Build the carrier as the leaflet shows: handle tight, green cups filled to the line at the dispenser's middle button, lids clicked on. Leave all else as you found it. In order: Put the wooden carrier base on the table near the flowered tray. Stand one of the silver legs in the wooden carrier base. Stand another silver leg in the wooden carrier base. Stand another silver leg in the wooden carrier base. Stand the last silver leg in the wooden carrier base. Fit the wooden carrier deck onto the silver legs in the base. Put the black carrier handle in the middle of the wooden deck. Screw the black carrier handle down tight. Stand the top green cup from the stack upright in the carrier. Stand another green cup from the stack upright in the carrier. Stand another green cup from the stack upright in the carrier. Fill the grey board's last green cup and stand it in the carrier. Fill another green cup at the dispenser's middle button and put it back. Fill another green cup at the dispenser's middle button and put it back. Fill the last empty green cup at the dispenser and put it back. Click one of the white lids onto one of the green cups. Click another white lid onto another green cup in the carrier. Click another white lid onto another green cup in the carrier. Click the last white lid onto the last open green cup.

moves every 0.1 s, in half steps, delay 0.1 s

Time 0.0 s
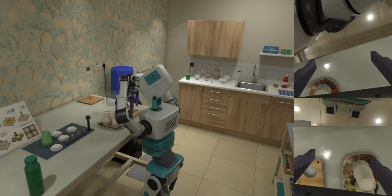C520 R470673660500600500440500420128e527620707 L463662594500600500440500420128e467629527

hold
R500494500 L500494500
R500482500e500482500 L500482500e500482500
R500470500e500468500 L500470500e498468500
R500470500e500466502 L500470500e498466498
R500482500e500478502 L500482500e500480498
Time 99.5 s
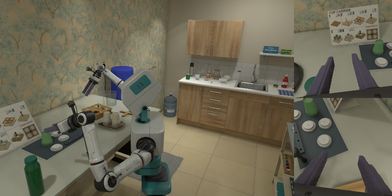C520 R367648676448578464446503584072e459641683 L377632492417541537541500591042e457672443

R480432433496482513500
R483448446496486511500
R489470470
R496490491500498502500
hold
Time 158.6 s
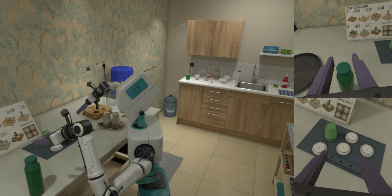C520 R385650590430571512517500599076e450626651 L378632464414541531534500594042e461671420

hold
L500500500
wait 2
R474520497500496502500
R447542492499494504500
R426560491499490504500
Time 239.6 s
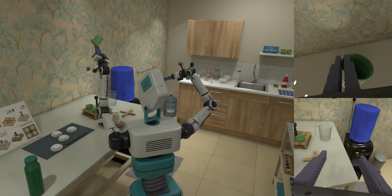C520 R543618695438541567573500568076e623649623 L405546674468444576438452438006e423658605

L643492516484528534500
L643496506487528538500
L642502501488526543500
L641506493489522547500
L641512487491520551500
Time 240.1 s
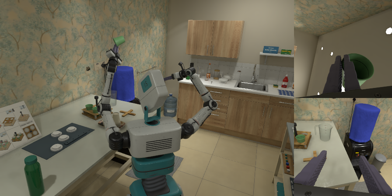C520 R543618695438541567573500568076e623649623 L444546677506452587448424462006e425651604

L639522483492518555500
L636532480493516560500
L630546477496516566500
L624560476499514573500e513480496
L613576480500512579500
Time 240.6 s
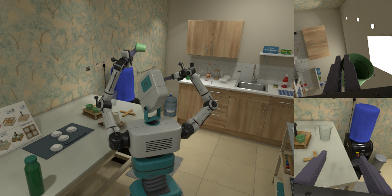C520 R543618695438541567573500568076e623649623 L481556672541472587494404472006e426644601

L600590486499512581500
L581604492499510583500
L562616495499510583500
L541624499499510583500
L524622504498512579500
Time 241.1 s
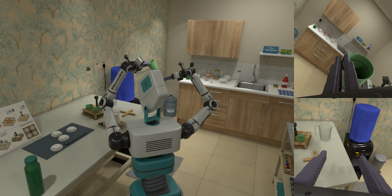C520 R543618695438541567573500568076e623649623 L504584669556511582560426469006e429640600

L509610506494512568500
L499592504494510556500
L496566501495508540500
L496542501496504524500
L498518502498502510500
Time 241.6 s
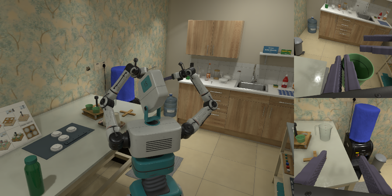C520 R543618695438541567573500568076e623649623 L506608670549542576586465464006e431640601

hold
L500500500500500500500
hold
B500500498
B500500491
B500500479
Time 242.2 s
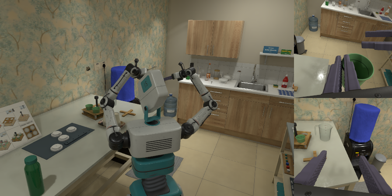C520 R543618695438541567574500568076e623649623 L506610670548544576587467463006e431639601

R504500499 B500500465
B500500453
L504500501 B500500443
B500500435
R502500500 B500500429
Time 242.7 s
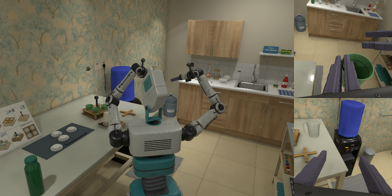C520 R565618689449541575583500556076e633649606 L524610671559544568581467451006e440639612

R502500498 B500500426
B500500426
L500500498 B500500429
B500500434
B500500441
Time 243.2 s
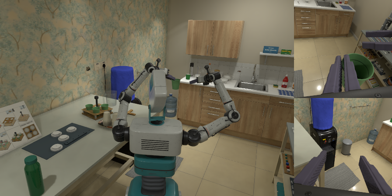C520 R604618670471541587595500532076e646649572 L559610663575544549565467431006e462639630

B500500450
R498500502 B500500461
R497500504 L498500502 B500500474
B500500487
R497500504 L495500503 B502500496
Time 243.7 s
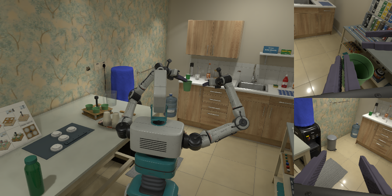C520 R624617653486541590599500515076e649649549 L580610654582544536552467421006e478639638

B507500499
B514500497
B520500494
B527500491
B533500490
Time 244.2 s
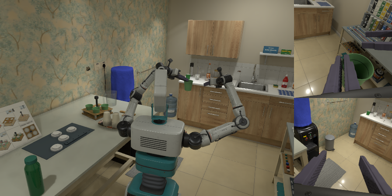C520 R627617657488541591599500513076e651649552 L582609658583544534550467420006e481640644

B538499488
B543499487
L502500500 B549499485
B554500484
B557499482
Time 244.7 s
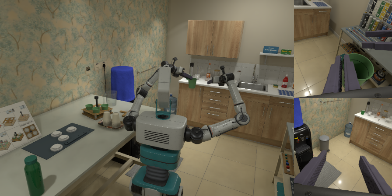C520 R640617672492541591600500509076e658649567 L595609675585544530547467418006e493640666

B561499481
B564499480
B567499480
B569498479
B571498478
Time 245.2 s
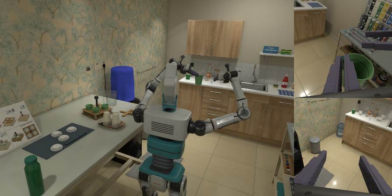C520 R660617695499541591600500501076e671649588 L615609702587544524541467415006e513639700

B572499478
B573499478
B573499478
B572498478
L502500498 B570498479
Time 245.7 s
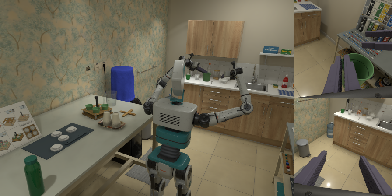C520 R685617720506541591600500493076e687649613 L641609731588544517533467412006e540639737

R500500498 B568499479
B565499480
B562499481
B559499482
B556499483
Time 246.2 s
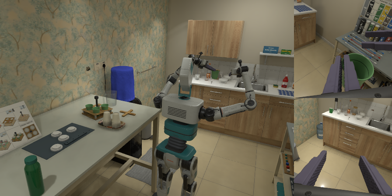C520 R711618741514541590599500485076e704649634 L668610755589544510526467409006e567639769

L498500500 B551499485
B546500486
B541500487
B535500489
B529499491
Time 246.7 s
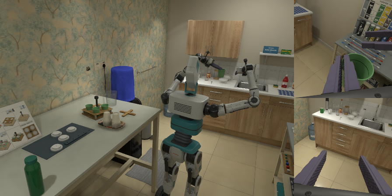C520 R731618755519541589598500480076e718649649 L689610772590544504521467408006e588640792

B523500493
L498498498 B517500495
B510500497
B504500499
B502500503
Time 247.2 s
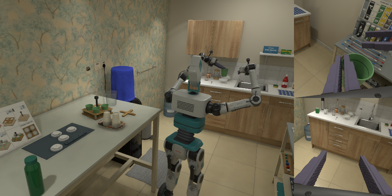C520 R739618761521541589597500477076e724649655 L698610779590544502519467408006e598640801

B505500509
B509500516
B513500523
R501502506 B517500529
B520501535
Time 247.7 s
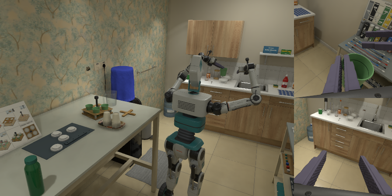C520 R739617770517541590598500482076e728649663 L696610785590544507523467408006e596640804

L499500504 B523501540
B527501546
B530501552
R500500502 B532502557
B534502561
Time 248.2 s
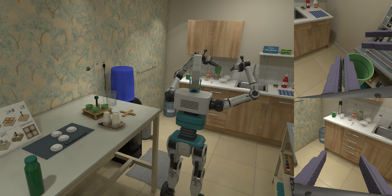C520 R733618803502541591600500498076e739649696 L688609811587544521537467413006e586640813

B537502565
R498500502 B540503570
L500502502 B542503573
B543503576
B544503579
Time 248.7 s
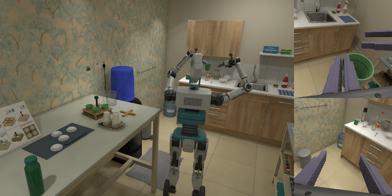C520 R712618852479541589597500523076e746649750 L667610848579544542558467426006e568640824

L498498498 B545504581
B546504583
B547504584
B548503584
B548503584
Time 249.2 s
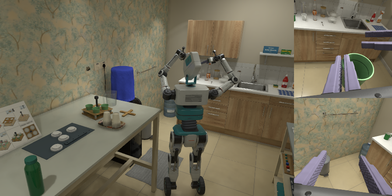C520 R672618901453541578585500552076e735649814 L630609884562544565578467447006e543640831

B547504583
B546504583
B546503581
B545503579
B543503577
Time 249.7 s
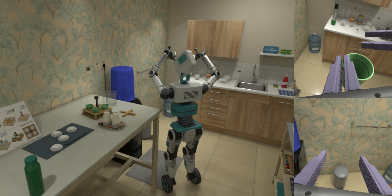C520 R617618936431541559565500576076e704649874 L582609907539544581591467474006e517640829

B541503574
B540503570
B538502566
B535502562
B532502558
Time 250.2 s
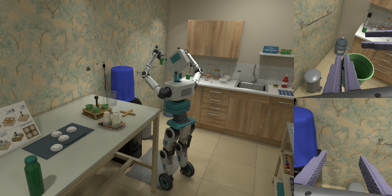C520 R562618952417541538542500591076e663649916 L537610914516544589594467500006e495640821

B529502553
R502498498 B527501547
L502500500 B524500542
B520500536
B516501530
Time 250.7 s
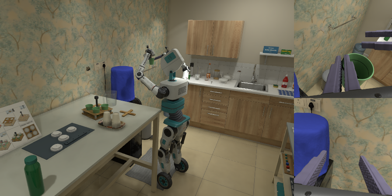C520 R522618953411541521523500597076e629649938 L505610912498544590593467518006e482640812

L502498498 B513501523
R502500498 L502498498 B510500517
R504500503 L504500503 B506500511
hold
hold
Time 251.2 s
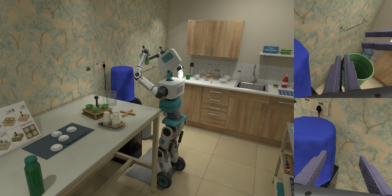C520 R506618952410541514515500599076e613649945 L492610909491544589591467526006e477640808

hold
hold
hold
hold
hold
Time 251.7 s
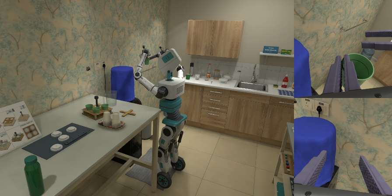C520 R506617952410541514515500599076e613649945 L492610909491544589591467526006e477640808

L489486472500486500500
L481480448500472500500
L487522447500470500500
R499496494500500500460 L498576465498470500500
R491486472500494500460 L501606482498474500500
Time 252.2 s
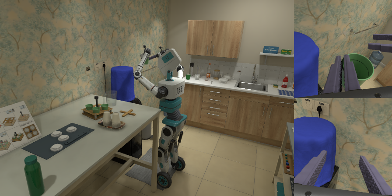C520 R506617951410541514515500599076e613649945 L489609900477543587586467539006e476638803

R486476443500488500460 L506612491498478500500
R486496422500484500460 L508614491498480500500
R486530418500480500460 L510612490498478500500
R494572444500480498464 L510612492498480500500
R503602472500482498500 L511612494498482500500
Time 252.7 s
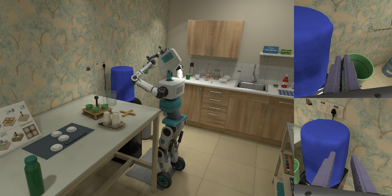C520 R503617936409541503503500600036e610648945 L491639897458543580575467558006e469649802

R505612483500484500500 L509614496498482500500
R505612483500486500500 L509612496498484500500e501522516
R505612485500486498500 L509612497498486498500e502514513
R507612485498484498500 L508612499498488498500
R507614485498484498500 L508614501498492500500
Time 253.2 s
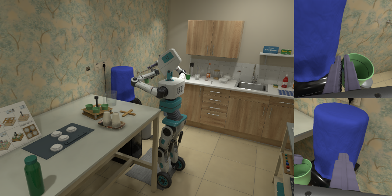C520 R503647930409541491489499599000e623664947 L493670895446544572564467569006e469656806

R505614485500486498500 L506612503498494500500
R505612483500486498500 L505612505500494500500
R505612483500486498500 L505612507500496500500
R505612485500486498500 L507612507498498500500
R505612485500486498500 L507612507498496500500
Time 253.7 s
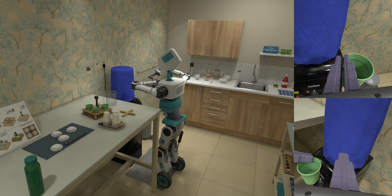C520 R505678925412542479476499597000e635673943 L495701897441544568560467573006e470670813

R503612482500488498500 L507612507
R502610480500490498500 L505612507500498500500
R499610473500490498500 L505612507500498498500
R496608469500490498500 L505612507500498498500
R494608466500492498500e475514512 L507612507500498500500
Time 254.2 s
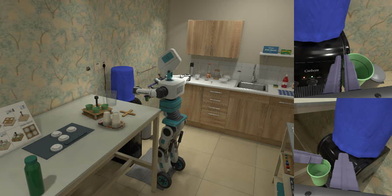C520 R505708920415544469465499594000e638677942 L496732899439544566558467575006e473687818

R492606464500494498500e469514513 L507612507498498500500e526572505
R489604461 L504612503498496500500e528574501
R487602459500498498500 L501612496500494498500e529566499
R487592459 L498600489500496498500
R486578463 L497588485500496500500
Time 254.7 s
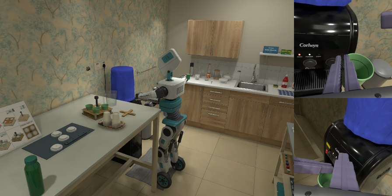C520 R503737909418545465460500592000e628683946 L497763900437544564555467577006e481706819

R484566463e432490516 L495576485500494500500
R487554469e421468518 L495560485498494500500
R491544480500502498500e433472512 L493548482498494498500
R493544482e444490506 L493546482500494498500
R491542480502502498500e455510502 L493546484500494500500
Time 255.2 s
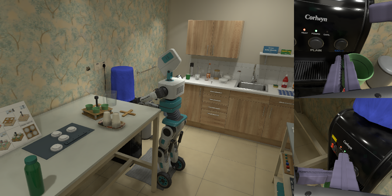C520 R499754900418545465461500592000e611682950 L496782896433544560550467580006e487717817

R487556469502502498500e450534497 L490560476500492500500
R482578456500502498500e436552492 L483580460500488500500
R477592445500504498500e428568483 L477594447500486500500e533566455
R478594443500504498500e436580474 L474598442498484500500e536570446
R479586449e447574470 L476588445498486500500e537552462
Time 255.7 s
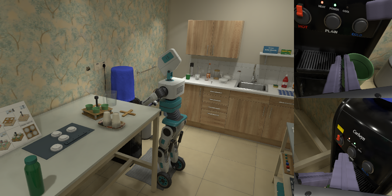C520 R494772890418546467463500593000e595692948 L492801887428544553542467584006e493728812

R483572458500502498500e455560469 L482572454500488500500e533536474
R489546472 L489546470500492500500e524526480
R496520489 L497520485
R500504500500502500500
hold
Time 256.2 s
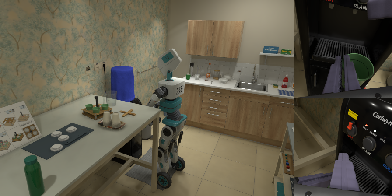C520 R490788881418547468464500593000e585706942 L487817877423544546535467588006e501738804

hold
hold
R486498508 L473498513498498500500
R470498517 L449498525498496502500
R464498520 L435502531498496502500
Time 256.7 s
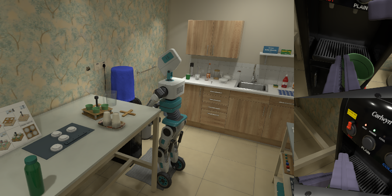C520 R490788881417547469465500594000e585706942 L485817878423544546534468588006e500737805

R466500520 L432506528
R468498521 L430508528500498500500
R470498517 L432512526
R482500511 L435514525498500500500
L435516523
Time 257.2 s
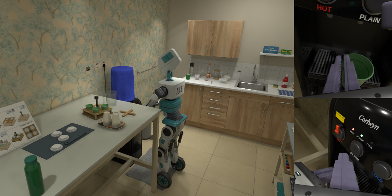C520 R480788887417547469465500594000e582706941 L467819886421544543532469590006e501735809

L441518522
L450516517
L472508511
L491502504
hold
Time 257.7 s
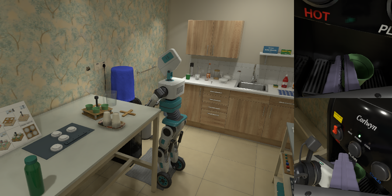C520 R480788887417547469465500594000e582707941 L452823891421544543532470590006e507735814

hold
R489500506
R480500511
R480502509
R482500507500498500500
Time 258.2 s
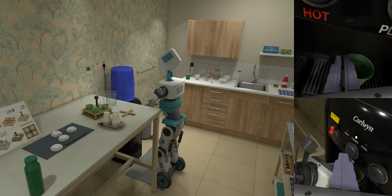C520 R477788889417547469465500594000e581707940 L452823891421544543532470590006e507735814

R484500507
R482500509e489500496
R486498508e488494498
Re494496499
hold
